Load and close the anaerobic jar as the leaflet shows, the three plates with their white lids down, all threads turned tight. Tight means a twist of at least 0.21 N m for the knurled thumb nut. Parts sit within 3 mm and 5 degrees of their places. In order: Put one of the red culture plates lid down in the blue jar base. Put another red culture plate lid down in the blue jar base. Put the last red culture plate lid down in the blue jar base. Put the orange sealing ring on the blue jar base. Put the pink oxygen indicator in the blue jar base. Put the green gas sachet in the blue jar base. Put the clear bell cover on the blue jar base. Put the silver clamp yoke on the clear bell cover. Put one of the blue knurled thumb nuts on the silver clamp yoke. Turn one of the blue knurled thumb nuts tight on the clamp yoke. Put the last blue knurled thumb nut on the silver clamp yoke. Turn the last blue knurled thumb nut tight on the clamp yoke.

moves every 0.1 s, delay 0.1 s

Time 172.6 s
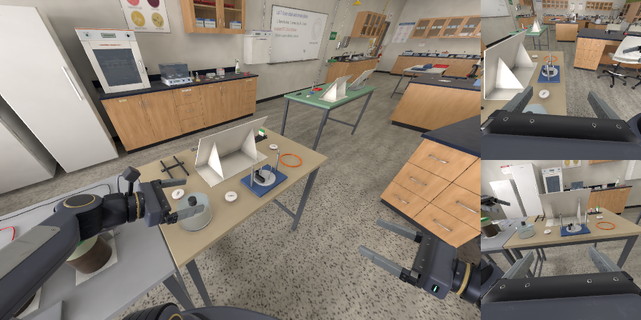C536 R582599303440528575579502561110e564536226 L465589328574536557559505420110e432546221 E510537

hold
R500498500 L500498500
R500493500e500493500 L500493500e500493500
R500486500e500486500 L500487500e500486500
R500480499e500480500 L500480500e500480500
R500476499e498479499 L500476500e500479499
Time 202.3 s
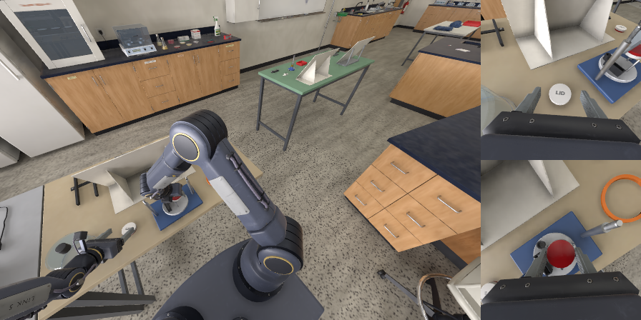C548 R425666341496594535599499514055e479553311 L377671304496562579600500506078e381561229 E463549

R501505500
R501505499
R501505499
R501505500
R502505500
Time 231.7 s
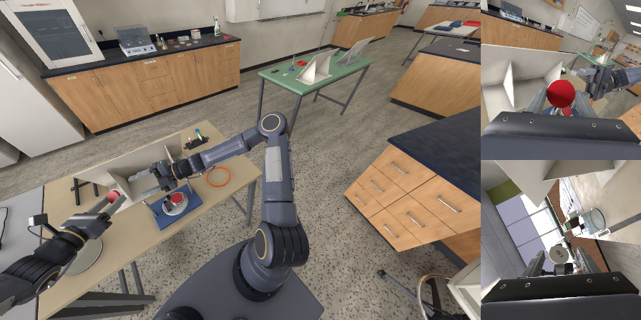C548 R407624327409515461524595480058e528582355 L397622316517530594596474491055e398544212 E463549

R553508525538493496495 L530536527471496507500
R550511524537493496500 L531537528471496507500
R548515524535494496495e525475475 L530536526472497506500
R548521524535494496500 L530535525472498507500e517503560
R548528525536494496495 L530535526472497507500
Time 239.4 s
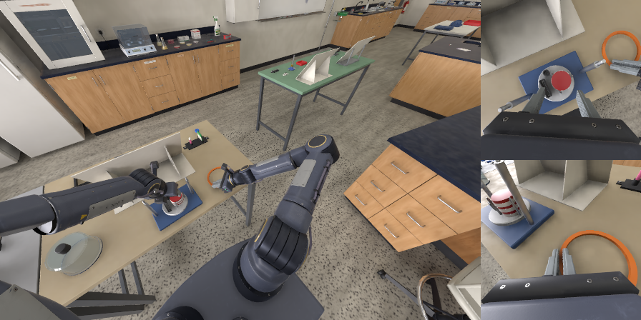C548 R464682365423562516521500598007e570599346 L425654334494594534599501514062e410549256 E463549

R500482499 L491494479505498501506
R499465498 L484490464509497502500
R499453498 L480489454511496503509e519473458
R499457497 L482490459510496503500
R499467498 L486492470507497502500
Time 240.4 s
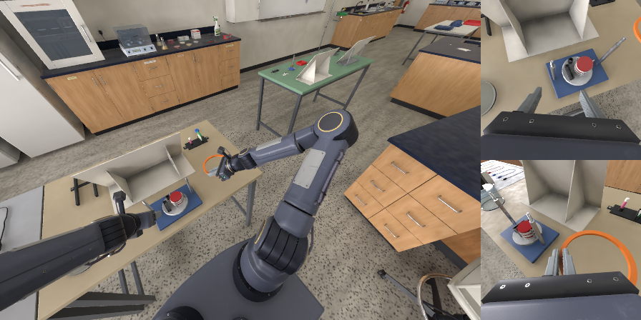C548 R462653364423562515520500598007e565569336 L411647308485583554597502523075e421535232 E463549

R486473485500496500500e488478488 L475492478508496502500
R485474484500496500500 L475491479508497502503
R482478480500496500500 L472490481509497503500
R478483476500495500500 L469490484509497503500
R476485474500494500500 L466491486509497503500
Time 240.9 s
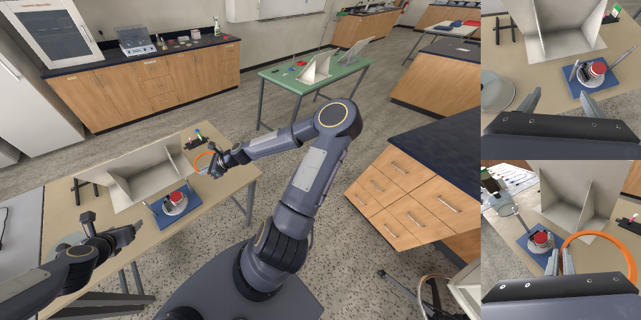C548 R454641356422562510513500599007e559557330 L398643298479574564596502529078e411536215 E463549

R474486472500494501500 L464490487509496503500e494505478
R472488469501493501500 L462490488509496502500e494506481
R470489467501493500500 L461490489509496502503
R465489462500491500500 L463491490509497502500
R460490457500490500500 L470492491507497502500
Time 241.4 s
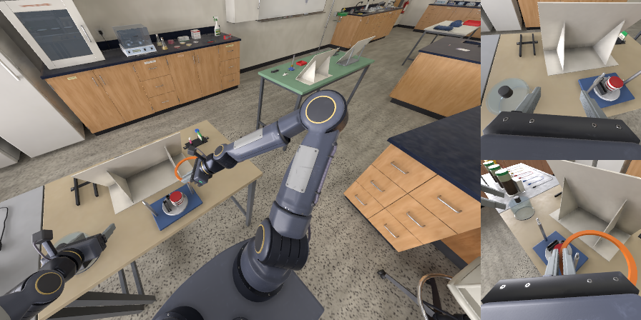C548 R439635340421562501501500600007e548552329 L379638292471562573593501536078e407539203 E463549

R460501456500490500500 L481495494504498502500e493507488
R465516461500491500500 L493497497502499501500e495504493
R475535471500494500500 Le498502497
R486550484500497500500
R496556493
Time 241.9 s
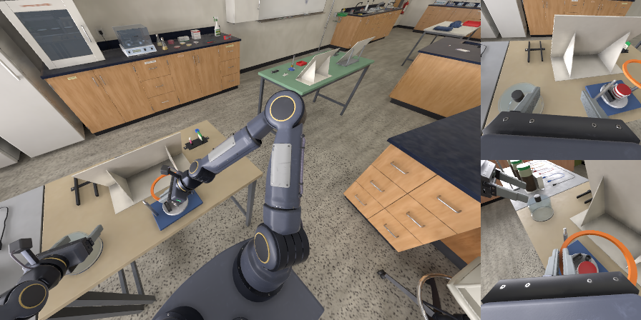C548 R422643322422562489486500599007e529556338 L372636291469557576592500538081e405542198 E463549

R500555497500499501500
R502547499
R502539500
R502526500
R501516499
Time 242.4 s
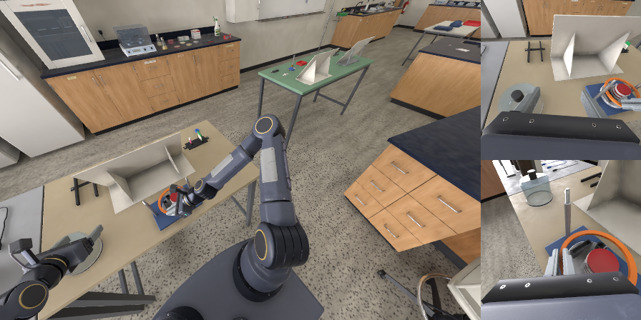C548 R421668321422561488485501599007e524585356 L372636290469557576592500538081e405542198 E463549

R501507499
R501504499
R501502500
hold
hold
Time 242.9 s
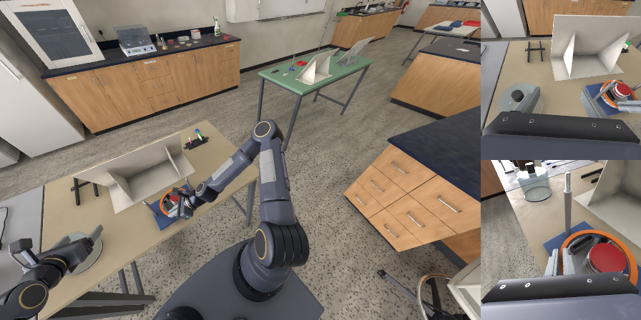C548 R421672321422561488485500599007e524591358 L372636291469557576592500538081e405542198 E463549

hold
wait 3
R502499500 L502499500
hold
hold
hold
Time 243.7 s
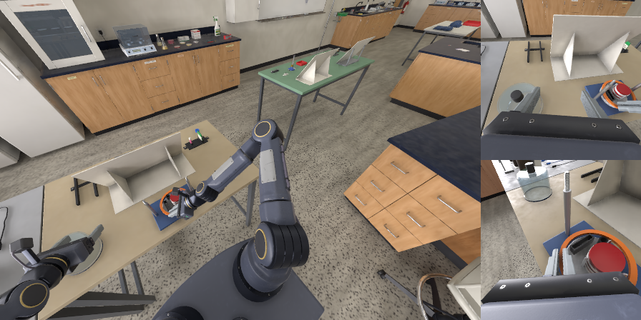C548 R421672321422562488485500599007e524591358 L373636291469557576592500538081e405542198 E463549

R500500499
R498500500497501499500
R497500500494501498500
R496500501493500499500
R497501501
R500502500498500500500
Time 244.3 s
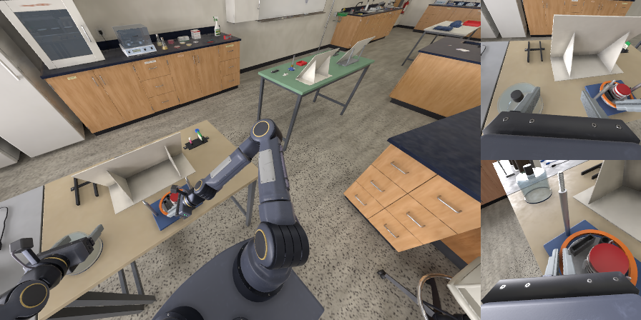C548 R420672322423562484486508599007e523590358 L373636291469557576592500538081e405542198 E463549

R501504499
R501505499
R501505500
R501505500
R501505499
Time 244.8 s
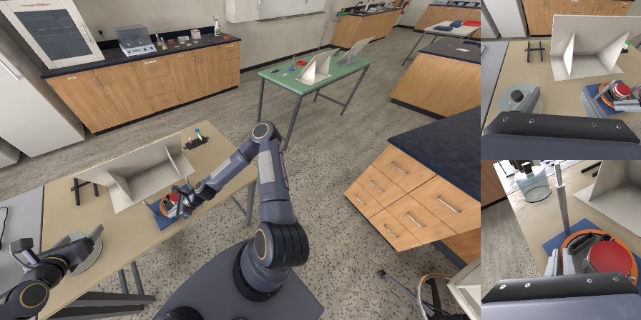C548 R420675322423562483486509599007e523593358 L373636291469557576592500538081e405542198 E463549

hold
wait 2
R501499499500500500510
R501499499500500500508
hold
hold
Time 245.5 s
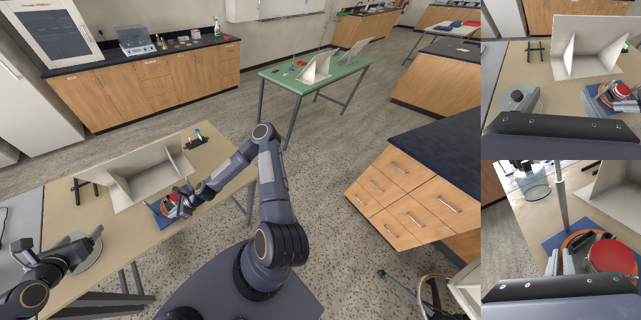C548 R420676322423562483486509599007e523595359 L373636291469557576592500538081e405542198 E463549

hold
hold
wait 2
R501492500
R502483500
R506470502
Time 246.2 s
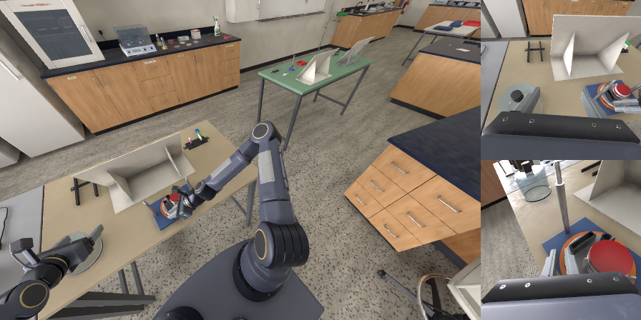C548 R420674322423562483486509599015e523593358 L373636291469557576592500538081e405542198 E463549

R510460506500501500503
R513454517501503500500
R514453529501506500506
R511457544501510501500
R507463553502512501504
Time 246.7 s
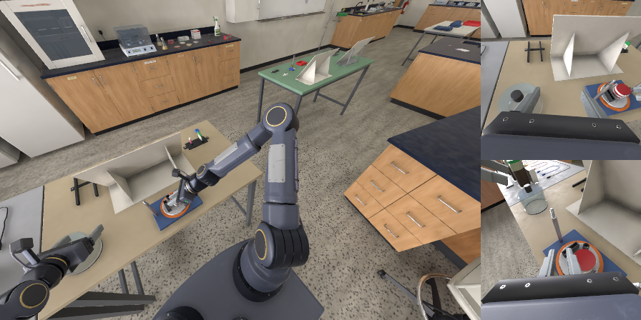C548 R425653331422562489492508599021e530571349 L373636291469557576593500538081e405542198 E463549

R506471560502514501500
R508477563502516502504
R511487564502518502500
R514493568503519501503
R513498567503519501500
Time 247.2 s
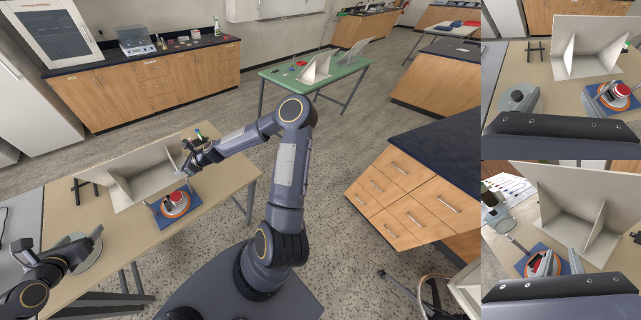C548 R429642363421560513520505598032e537560340 L373636291469557576592500538081e404542198 E463549

R510501566503518501500
R506505567503517501500
R500507565503514501505
R496510566502513501500
R492511565502512501500
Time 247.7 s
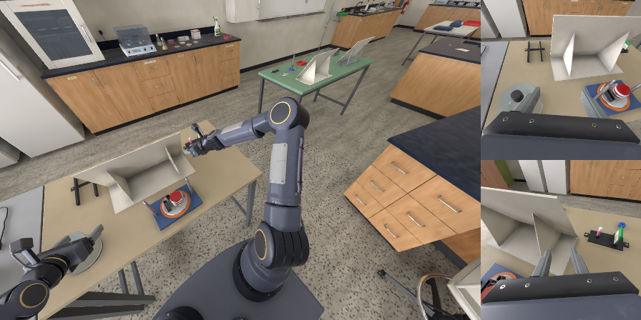C548 R433644397427558537547502589037e533564344 L373636291469557576592500538081e405542198 E463549

R489512564502512501500
R488512562502511501503
R487515560502510501500e458531512
R487519556502509501500
R487524545502507500500
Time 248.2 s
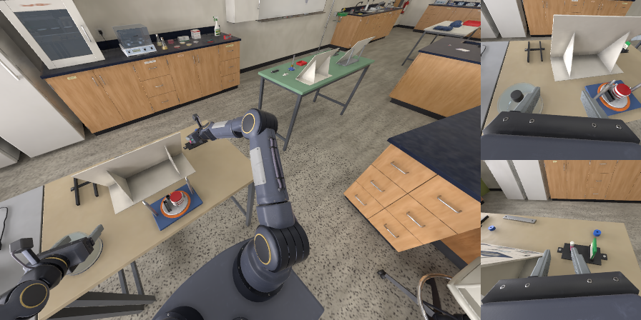C548 R427651430435555552563501578040e514575351 L373636291469557576592500538081e405542198 E463549

R488523531501505500500
R492516514
R496507504
L501499499
R500501499
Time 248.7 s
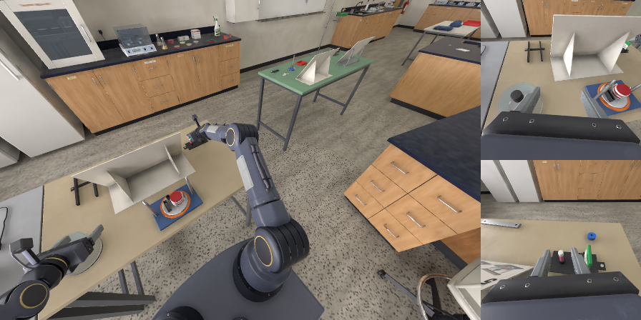C548 R423659442438555556567500574040e501589353 L373636291469557576592500538081e405542198 E463549

hold
hold
R498503501
R494508504
R490515507
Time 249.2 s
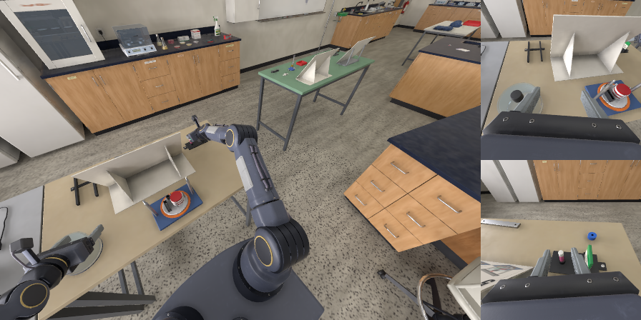C548 R422660442438555556567500574040e500590354 L373636291469557576592500538081e405542198 E463549

R489519508501499501500
R491520506
R496516504
R499510501
R501506500
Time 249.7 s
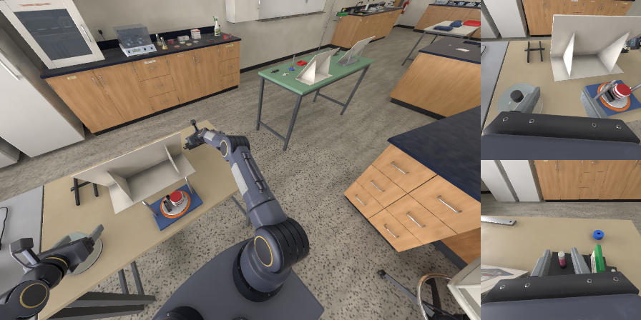C548 R418669446437554556566500575040e495603354 L373636291469557576592500538081e405542198 E463549

hold
R501500499
hold
R501499499500500500460
hold
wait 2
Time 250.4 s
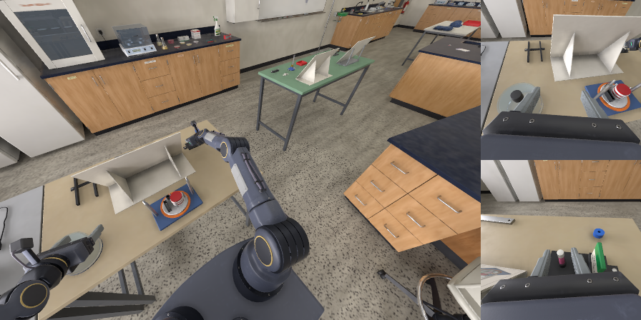C548 R418671446437554556566500575040e495605354 L373636291469557576592500538081e405542198 E463549

hold
hold
hold
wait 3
R501491499
R501483498
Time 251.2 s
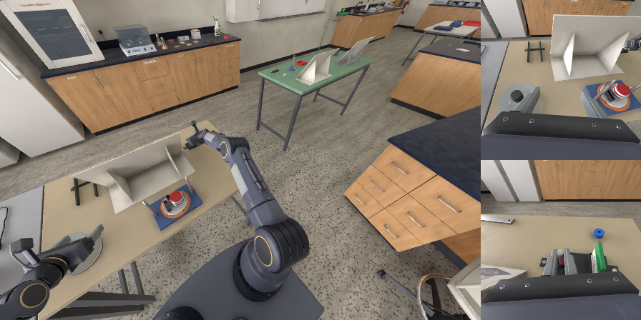C548 R418671446437554556566500575012e495605354 L373636291469557576592500538081e405542198 E463549

R504472494
R510467487
R518469474
R523479459
R520486447
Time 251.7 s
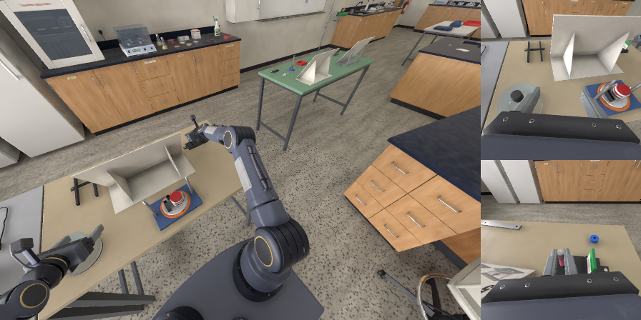C548 R421658441437554556567500575012e501589353 L373636291469557576593500538081e405542198 E463549

R513488441
R506488436e531475493
R501487437e518476490
R497487436
R496487436
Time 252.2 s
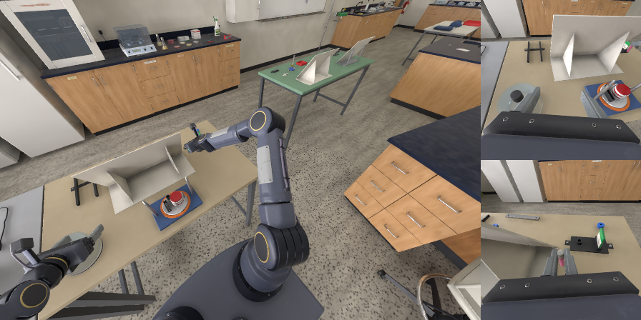C548 R427651411437554556566500575012e521574351 L373636291469557576593500538081e404542198 E463549

R496486436
R496487438
R496487437
R495488438
R493490438
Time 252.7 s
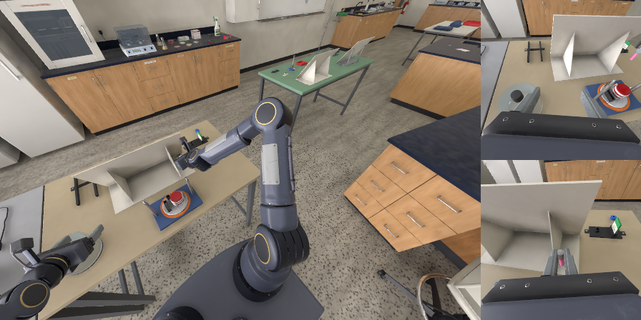C548 R425644379437554556566500575012e522563344 L373636291469557576592500538081e404542198 E463549

R489494438
R482504445
R476516455
R474528468
R478534480
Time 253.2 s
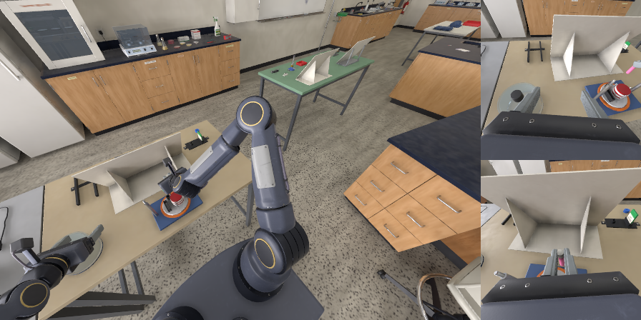C548 R417645350437554556566500575012e508562341 L373636291469557576592500538081e404542199 E463549

R488531490500500500500
R496523496
R500513499
R501506500
R501502500
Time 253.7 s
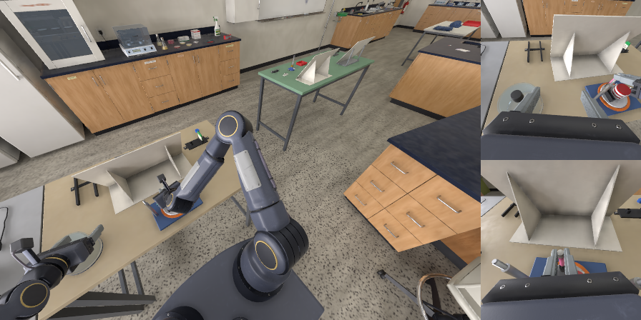C548 R411658345437554556567500575012e495574344 L373636291469557576592500538081e405542198 E463549

R501501500
hold
hold
hold
R502500499
R502503499
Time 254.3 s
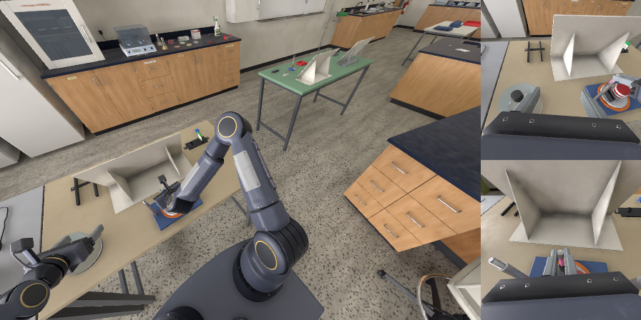C548 R411659345437554556567500575012e495575345 L373636291469557576592500538081e405542199 E463549

R502505500
R501504500
R501503500
R501504499
R501505499
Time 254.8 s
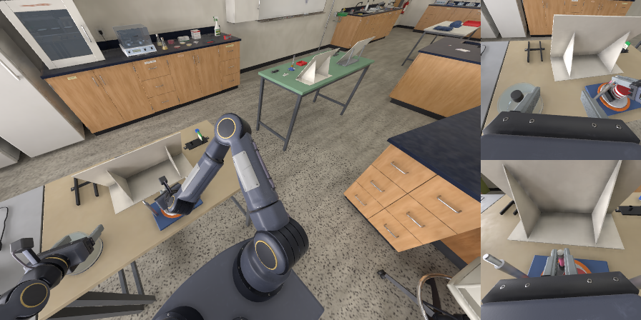C548 R411662345437554556567500575012e494576345 L373636291469557576592500538081e405542198 E463549

R501505500
R501505500
R501505500
R501505499
R501505500
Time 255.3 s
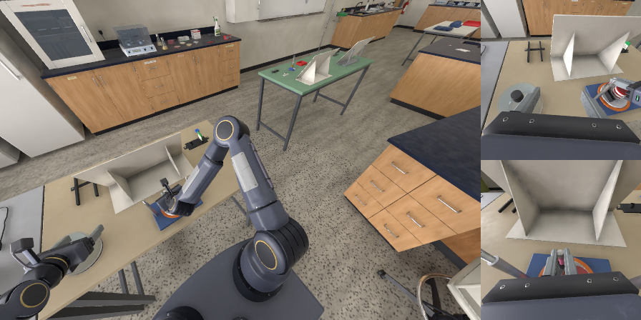C548 R411665345437554556566500575012e493579346 L373636291469557576592500538081e405542199 E463549

R501505500
R501505500
hold
hold
R501499500
hold
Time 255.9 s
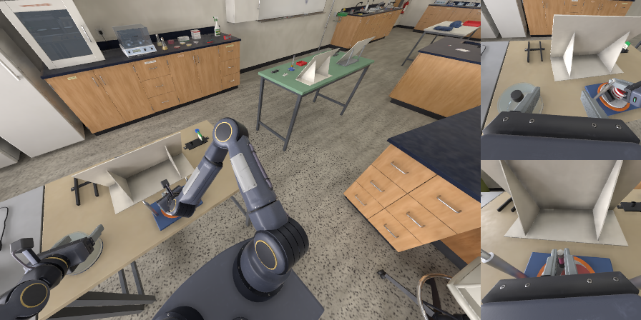C548 R411667345437554556567500575012e492581347 L373636291469557576592500538081e404542199 E463549

hold
hold
R501499499500500500510
R501499499500500500508
hold
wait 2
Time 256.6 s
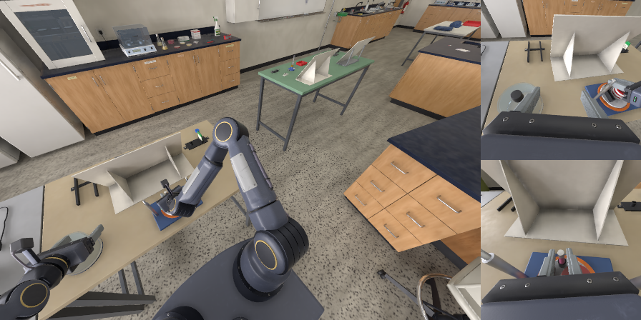C548 R411666345437554556566500575022e492581347 L373636291469557576592500538081e405542199 E463549

hold
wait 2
R501494499
R503486499
R509473498
R516463499500501500504
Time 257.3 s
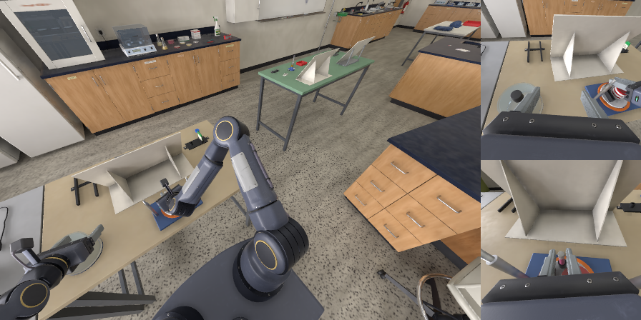C548 R411664345437554556567500575020e494579346 L373636291469557576592500538081e405542198 E463549

R525461508500502500500
R532464520500502500506
R535470535500503500500
R533476545500504500508
R528482552500504500500
